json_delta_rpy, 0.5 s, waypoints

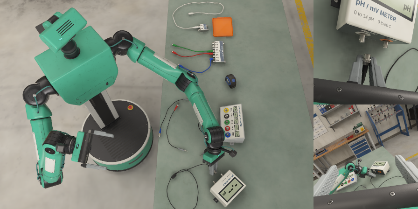R 587 -121 399, 73 68 -7, 64 -72 -27, 110. L 827 228 32, 43 -35 -83, 8 -90 42, 13. Camera 1020 -95 1310, -45 23 -86, 59 80 -10

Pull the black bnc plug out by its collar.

{"right": {"position": {"x": 0.0, "y": -0.1, "z": 0.0}, "rotation": {"roll": 0.0, "pitch": -0.1, "yaw": 0.0}}, "left": {"position": {"x": 10.2, "y": 15.6, "z": 0.2}, "grip": 0.00}}
